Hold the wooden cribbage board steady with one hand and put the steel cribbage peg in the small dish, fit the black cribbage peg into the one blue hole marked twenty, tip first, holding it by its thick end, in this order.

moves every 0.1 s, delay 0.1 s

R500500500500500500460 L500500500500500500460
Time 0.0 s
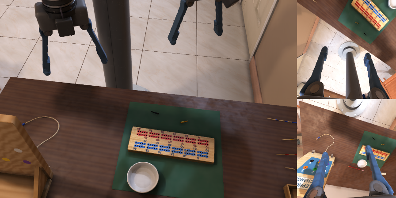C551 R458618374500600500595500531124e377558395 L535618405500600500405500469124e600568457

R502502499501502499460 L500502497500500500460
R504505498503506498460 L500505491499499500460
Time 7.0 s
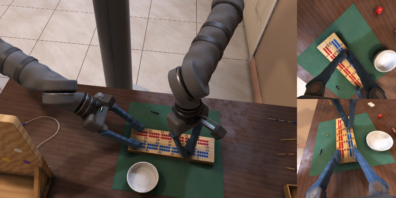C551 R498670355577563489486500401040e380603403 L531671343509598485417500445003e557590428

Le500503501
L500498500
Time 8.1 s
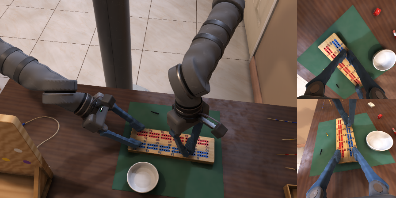C551 R498670355577563489486500401040e380603403 L531669343510598485417500445003e557590428

L494481496498504499500
L488483491495508499500e503486497
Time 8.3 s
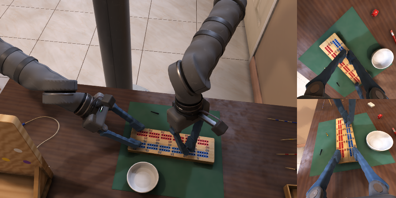C551 R498670355577563489486500401040e380603403 L531666343510598485416500445003e558589428

L480490487492513498500
L475496484490516498500
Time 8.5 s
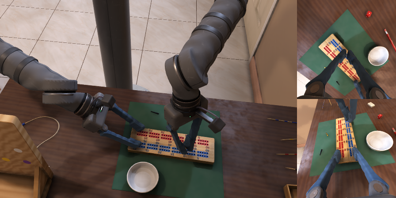C551 R498670355577563489486500401040e380603403 L529663341510598481413499450003e559587427

L472500482489517498500
L472502481488518498500
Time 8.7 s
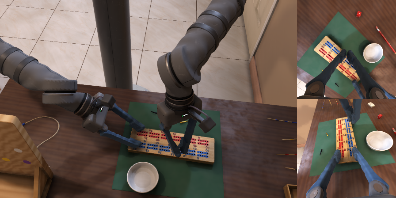C551 R498670355577563489486500401040e380603403 L524662338509596474409497459003e559586427

L472502481488518498500e495501498
L471502481488519498500e495500498
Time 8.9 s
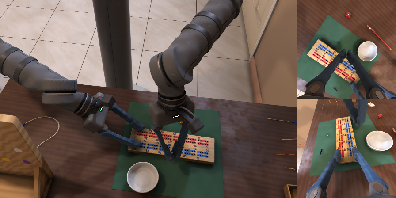C551 R498670355577563489486500401040e380603403 L519662335507594467405496470003e557587427

L471501481488518498500e494498497
L472502482488518498500e493500498
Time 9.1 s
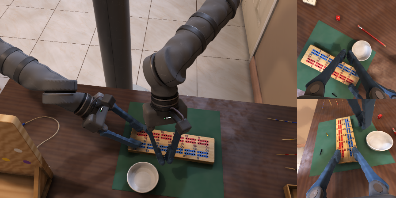C551 R498670355577563489486500401040e380603403 L514663331504591459402496481003e556586426

L472501482488518498500
L472501483489518498500
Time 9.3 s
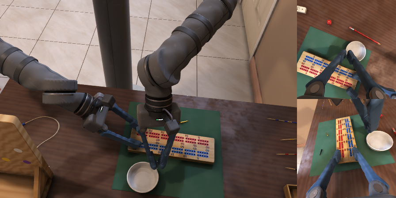C551 R498670355577563489486500401040e380603403 L509663328501588452400497492003e555586426

L476501485491515498500
L483501489493511499500e494502499
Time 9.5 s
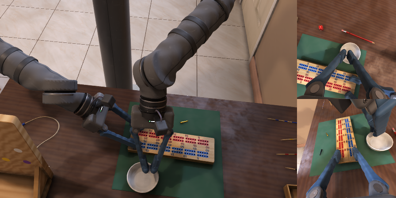C551 R498670355577563489486500401040e380603403 L505663326498585448400498501003e554587426

L491501493495506499500e498499499
L496501497498503500500
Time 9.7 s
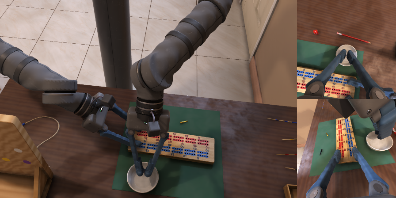C551 R498670355577563489486500401040e380603403 L502663323495583444400500509003e552588425

hold
hold
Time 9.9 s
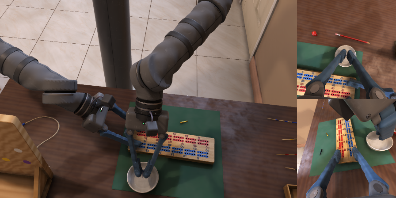C551 R498670355577563489486500401040e380603403 L501663323494582443401500511003e552587425

hold
L500504499
L500509499
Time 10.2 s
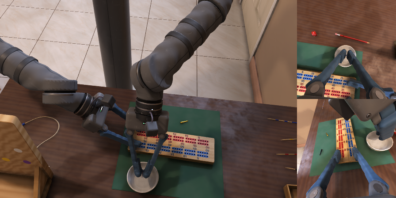C551 R498670355577563489486500401040e380603403 L501663323493582443401500511003e552587425

L500516500
L501519500
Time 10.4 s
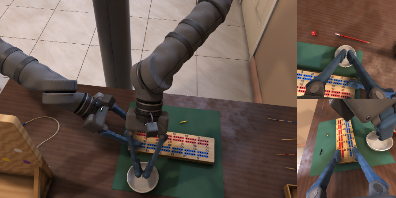C551 R498670355577563489486500401040e380603403 L500664323493582443401500511003e552588425

L501518500
L500514499500500500510
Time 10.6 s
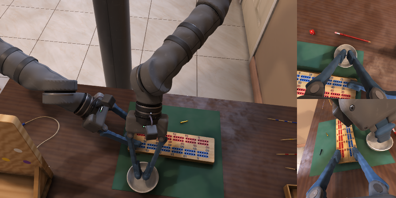C551 R498670355577563489486500401040e380603403 L501667323493582443401500511003e551590425

L500508499500500500509
hold
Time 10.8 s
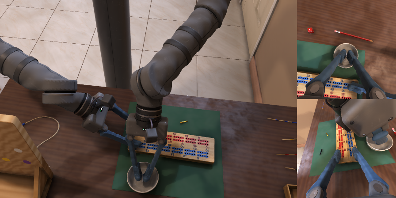C551 R498670355577563489486500401040e380603403 L501670323493582443401500511003e550591426

L500501500
hold
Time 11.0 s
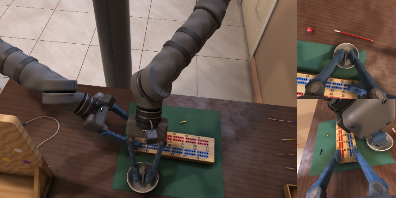C551 R498670355577563489486500401040e380603403 L501671323493582443401500511016e549592426

hold
hold
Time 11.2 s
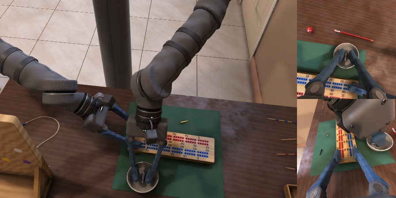C551 R498670355577563489486500401040e380603403 L501671323493582443401500511015e549592426

hold
hold
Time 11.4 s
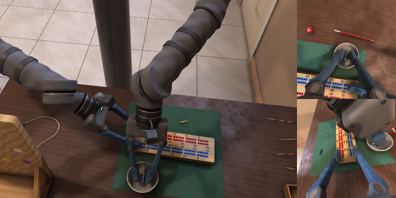C551 R498670355577563489486500401040e380603403 L501671323493582443401500511015e549592426

hold
hold
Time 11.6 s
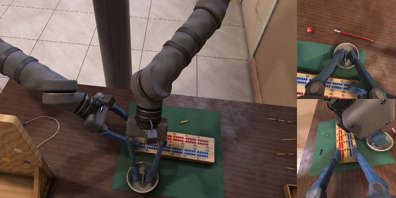C551 R498670355577563489486500401040e380603403 L501671323493582443401500511015e549592426

L500489500
L502478502501498500493
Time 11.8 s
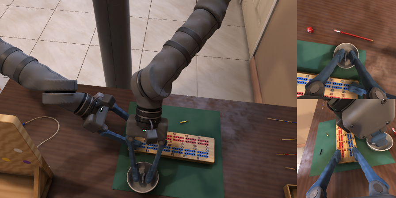C551 R498670355577563489486500401040e380603403 L501671323493582443401500511015e549592426

L509473512505491501500
L518479525511482502500
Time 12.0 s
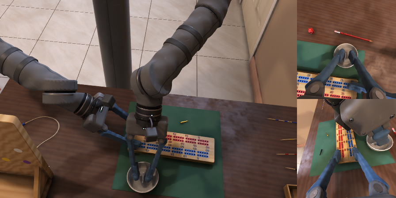C551 R498670355577563489486500401040e380603403 L501667323494582443401500511015e551590425

L525488538517475503500
L529496545521470504500
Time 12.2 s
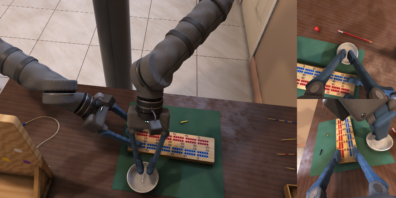C551 R498670355577563489486500401040e380603403 L503663327497585447400498502006e554586425

L530500549523468505500
L528502551523466505500e511491503
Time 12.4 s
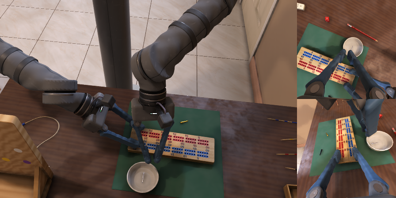C551 R498670355577563489486500401040e380603403 L508662334504590457401496484006e557582425

L522502555522466506500e515496505
L514502558520466507500
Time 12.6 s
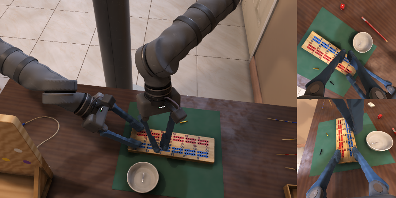C551 R498670355577563489486500401040e380603403 L513662343507595470407496464006e559580426

L504502561517465509500
L496505562515465510500
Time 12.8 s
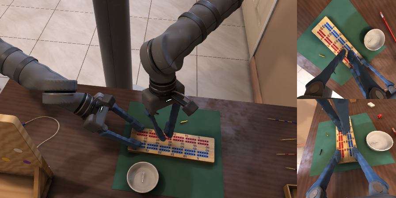C551 R498670355577563489486500401040e380603403 L516662351508598480414497450006e562580427

L488513558510465509500
L484523552507466506500
